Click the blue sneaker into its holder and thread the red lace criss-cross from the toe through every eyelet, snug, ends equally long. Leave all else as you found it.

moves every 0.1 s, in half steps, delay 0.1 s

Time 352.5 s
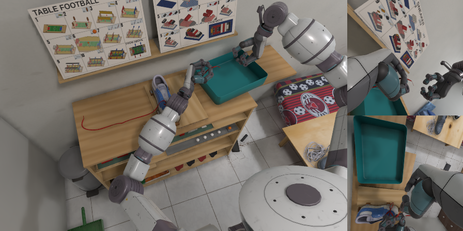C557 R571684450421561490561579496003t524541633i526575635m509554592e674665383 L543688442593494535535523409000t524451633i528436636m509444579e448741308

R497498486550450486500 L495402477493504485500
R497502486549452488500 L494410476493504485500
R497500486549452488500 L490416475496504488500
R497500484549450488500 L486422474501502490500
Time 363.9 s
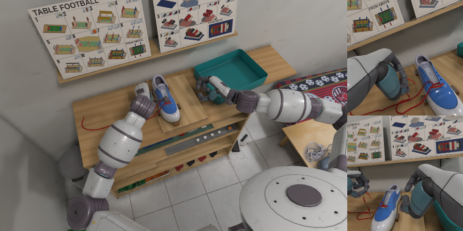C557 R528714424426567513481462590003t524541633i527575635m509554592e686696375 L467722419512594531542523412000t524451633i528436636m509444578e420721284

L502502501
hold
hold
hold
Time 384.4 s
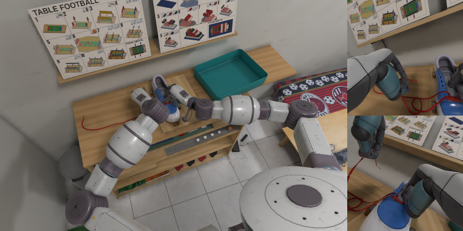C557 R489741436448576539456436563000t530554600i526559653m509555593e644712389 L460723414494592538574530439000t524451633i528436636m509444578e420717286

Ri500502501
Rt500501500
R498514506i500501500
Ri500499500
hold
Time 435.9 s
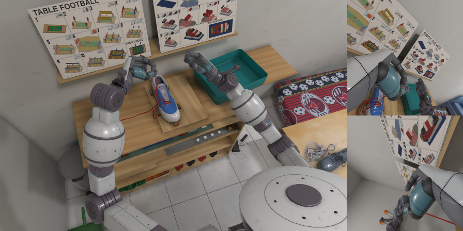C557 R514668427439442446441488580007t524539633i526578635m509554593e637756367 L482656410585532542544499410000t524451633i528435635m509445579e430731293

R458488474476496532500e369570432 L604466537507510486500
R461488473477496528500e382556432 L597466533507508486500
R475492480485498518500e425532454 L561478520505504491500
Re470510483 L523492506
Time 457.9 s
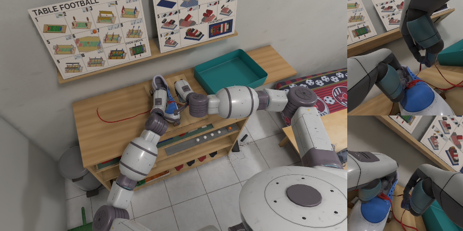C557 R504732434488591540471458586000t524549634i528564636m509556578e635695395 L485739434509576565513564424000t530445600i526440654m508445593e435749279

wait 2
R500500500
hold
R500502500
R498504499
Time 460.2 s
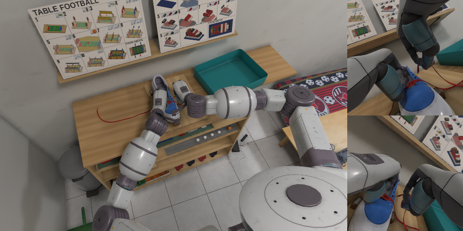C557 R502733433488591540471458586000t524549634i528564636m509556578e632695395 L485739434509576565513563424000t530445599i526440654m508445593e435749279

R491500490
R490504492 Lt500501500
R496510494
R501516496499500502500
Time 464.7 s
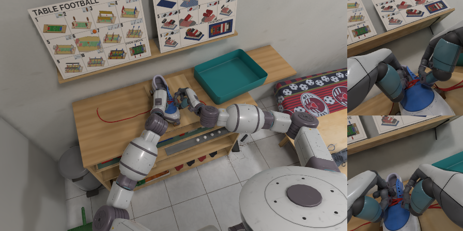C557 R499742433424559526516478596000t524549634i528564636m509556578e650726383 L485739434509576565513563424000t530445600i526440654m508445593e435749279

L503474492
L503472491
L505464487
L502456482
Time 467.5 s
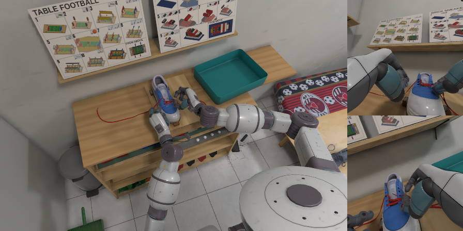C557 R499742433424559526516478596003t524541633i526576636m509554592e650726383 L478737411493541591565571473000t530445600i526440654m508445593e475787255

Ri500499500
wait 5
R503496497
R510486495
R513478494500498494500t500501500i500499500
R506478496502492482500t501503499i501497499m500500499
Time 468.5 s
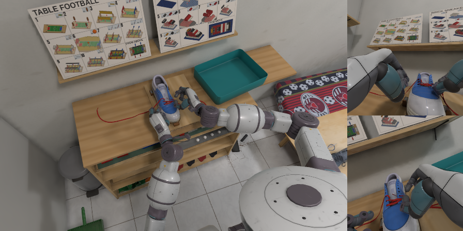C557 R500741433424559526516478596003t524541633i526575636m509554593e651726383 L478737411493541591565571473000t530445600i526440654m508445593e475787255

R496482499504486470500t500501500i500499500m500501500e495440526
R490484503505482462500e487426531
R489486502505480457500m500500501e478422532
R489486502504478455500
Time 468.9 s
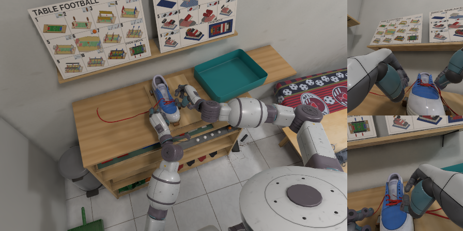C557 R500738432434572522503474596001t524543633i527574635m509555592e650715387 L478737411493541591565571473000t530445600i526440654m508445593e475787255

R487486502504478455500
R487486502505480455500
R485488501505480455500e454432522
R487488502505478455500e453430519
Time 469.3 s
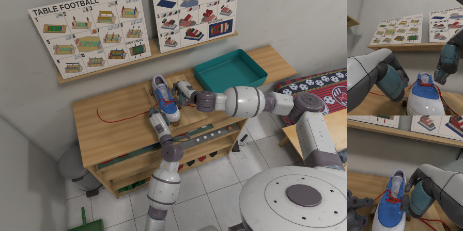C557 R499736432457589516480473594001t524542633i527574636m509554593e643701393 L478737411493541591565571473000t530445600i526440654m508445593e475787255

R489490500505482463500
hold
R499498502500498494500 L500500500
hold
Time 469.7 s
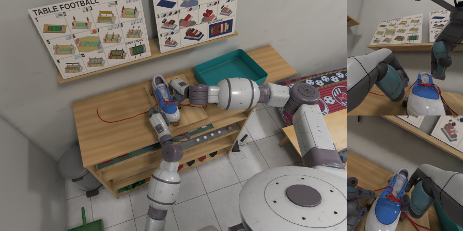C557 R497734432478596515463477590001t524542633i527574636m509554593e635690395 L478737411493541591565571473000t530445600i526440654m508445593e475787255

hold
R482506498502508494500
R467508499502516488500
R456510497504518484500
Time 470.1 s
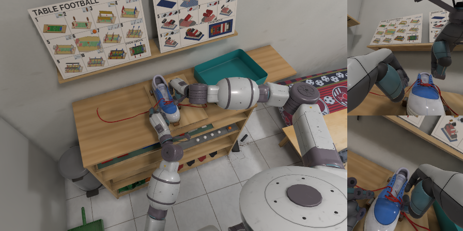C557 R497735433481597516464478591001t524542633i527574636m509554593e633690396 L478737411493541591565571473000t530445600i526440654m508445593e474787255

R464510500504518484500e422486504
R478514503e451492501
R491516507501504496500
R497518508
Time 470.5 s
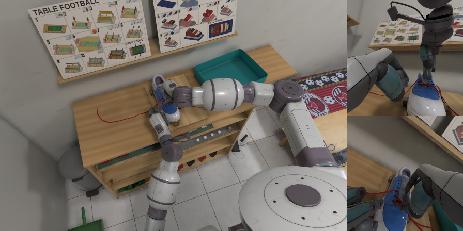C557 R490737433492598519472479594001t524542633i527574636m509554593e618688397 L478737411493541591565571473000t530445600i526440654m508445593e475787255

R497514508
R496514505
R497512503
hold
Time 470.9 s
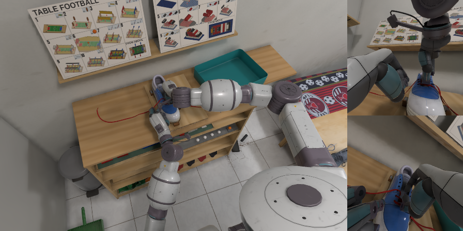C557 R489740434492598519472479594001t524542633i527574636m509554593e617690397 L478737411493541591565571473000t530445600i526440654m508445593e475787255

hold
Rt500502500i500498500
Rt500505500i501495500
Ri501495500
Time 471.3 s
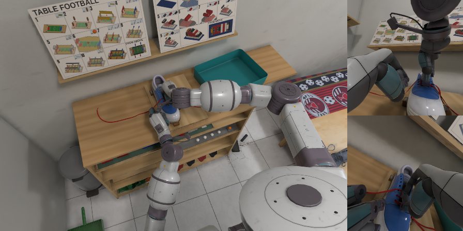C557 R489741434492598519472479594001t524542633i527574636m509554593e617691396 L478737411493541591565571473000t530445600i526440654m508445593e474787255

Rt500504500i501495500
Rt500504500i500495500
Ri500495499
Rt500504500i501495499
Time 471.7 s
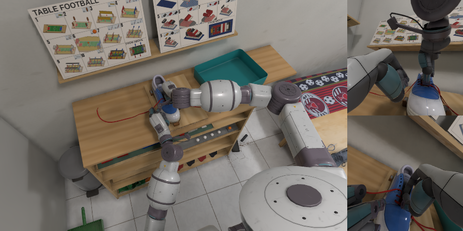C557 R489741434492598519472479594000t524548633i528567636m509554593e617691396 L478737411493541591565571473000t530445600i526440654m508445593e474787255

Rt500504500i501495499
Rt500505500
Rt500502498i500497498
Rt501505497i501494496m500500497
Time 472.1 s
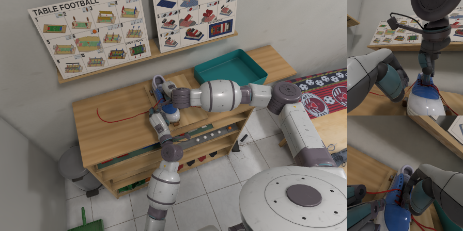C557 R489741434492598519472479594000t524549635i528565637m509554593e617691396 L478737411493541591565571473000t530445600i526440654m508445593e474787255

Rt501506496i501493495m500499496
hold
Rm500500496
Rm500500496
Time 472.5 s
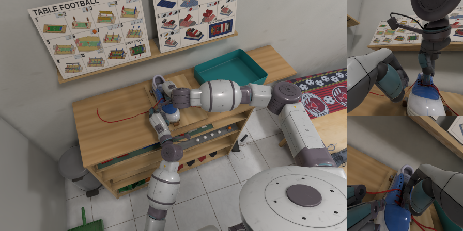C557 R489741434492598519472479594000t524549634i528565636m509553590e617691396 L478737411493541591565571473000t530445600i526440654m508445593e474787255

Rm500500496
Rm500500496
Rt501508496i502492495m500500496 L496498499501502498500
Rt501510495i502490494m500500496 L486482486496508494500
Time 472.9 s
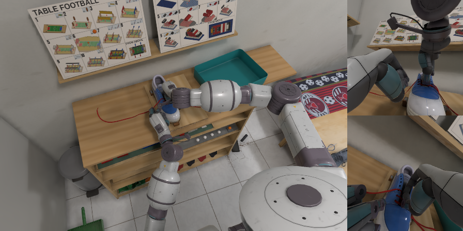C557 R489741434492598519472479594000t524549634i528565636m509554585e617691396 L478737411493541591565571473000t530445600i526440654m508445593e474787255

Rm500500497 L475466474490516488500
R498494495m500501497 L467456467486520485500e385440482
R496488492t501510495 L467458467485520484500e382430479
R493482489m500502498 L469458468485520484500
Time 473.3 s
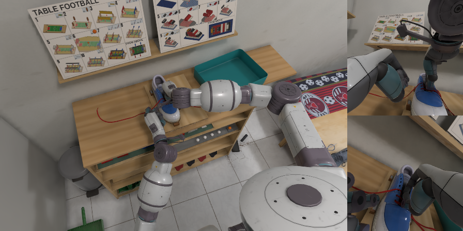C557 R489741434492598519472479594000t524550634i528565636m509554580e617690397 L475731407505546589567564463000t530445600i526440654m508445593e460780252

R491480488 L471458468485520484500
R488478485 L469458468484520486500
R486476485 L469456468484522486500
R485472482e485480501 L467458469485522484500
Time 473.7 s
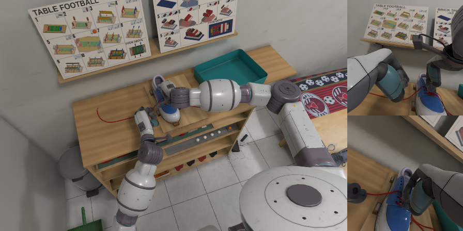C557 R487737432492598519472479594000t524550634i528565636m509556578e615689397 L469723400522554581567552447000t530445600i526440654m508445593e439764247

R487472483 L468460471486520485500
R495472485 L481474481491512490500
R500476487 L494490494
R506478489
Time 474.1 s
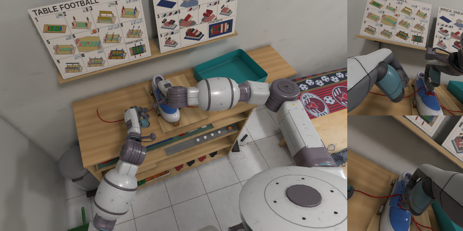C557 R485731428492598519472479594000t524550634i528565636m509556578e613685397 L464715394538558572563541434000t530445600i526440654m508445593e424748241

R507482492 L499500502
R504488495
hold
hold
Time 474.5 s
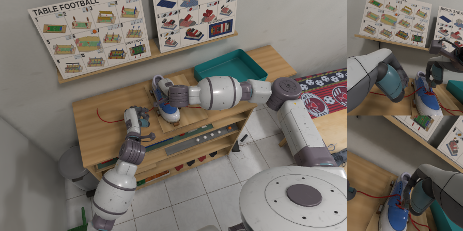C557 R486727426492598519472479594000t524550634i528565636m509556578e613684397 L465715394538558572563540434000t530445600i526440654m508445593e424747241

hold
hold
hold
R513470500492492516500e546500502
R525442502484484533500e589506500
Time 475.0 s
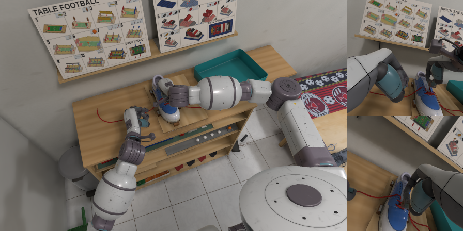C557 R486727426492598519472479594000t524550634i528565636m509556578e613684397 L465715394538558572563540434000t530445600i526440654m508445593e424748241

R537426505481480542500e612512496
R533428501480480544500e605518491
R528426499481482542500e591518488
R520422497482484538500e572514488
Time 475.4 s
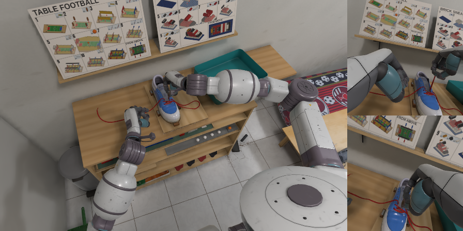C557 R490714426466594505466482592000t524550634i528565636m509556578e633686396 L465715394538558572563541434000t530445600i526440654m508445593e424748241

R513416492486488533500e555506490
R509410486487492529500e539500493
R506408483488494528500e527494495
R504408484489496526500e520492497
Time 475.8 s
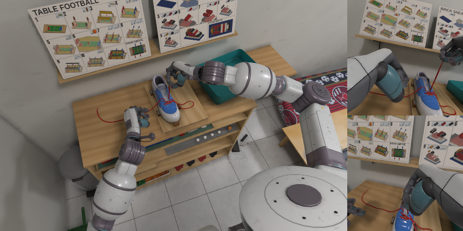C557 R492696424445583492462483591000t524550634i528565636m509556578e644687394 L465715394538558572563540434000t530445600i526440654m508445593e424748240

R503410486489496526500e516492497 Le496494499
R504410484489494526500e514492497
R504410484489494526500e511494498
R504412484489496524500e507496498
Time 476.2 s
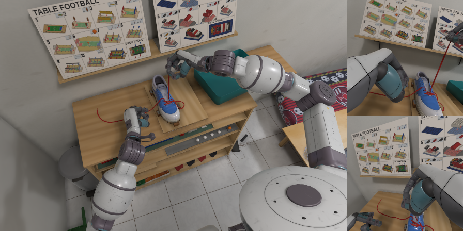C557 R492676420431570484462483591000t524550634i528565636m509556578e648685394 L465715394538558572563541434000t530445600i526440654m508445593e423747240

R503412486489496524500e504496499
R501416485491496524500e500496500
R501448492494496517500e500500500
hold
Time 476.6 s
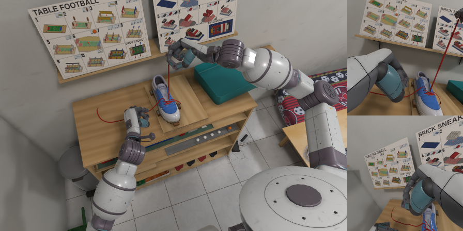C557 R493658417420556477462483591000t524550634i528565636m509556578e649684393 L465716394538558572563540434000t530445600i526440654m508445593e423747240

hold
hold
hold
hold
